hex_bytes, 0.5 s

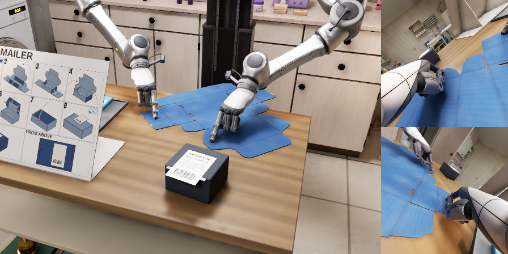R -127 616 1136, 6 97 -24, 23 -25 -94, 0, tips 28 89 96, 23 121 131, 5 44 69, -10 43 72. L 113 616 990, -14 97 -21, 51 25 83, 0, tips 28 -88 97, 26 -119 132, 5 -44 70, -11 -43 71. Base. Camera 1410, 1 51 86, 100 -1 0

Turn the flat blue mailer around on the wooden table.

8F04817337FE88B56DFFF800800800860803800800800800800800800B0B7378318058278E7FFF8008008007E683D80E800800800800800800800800800
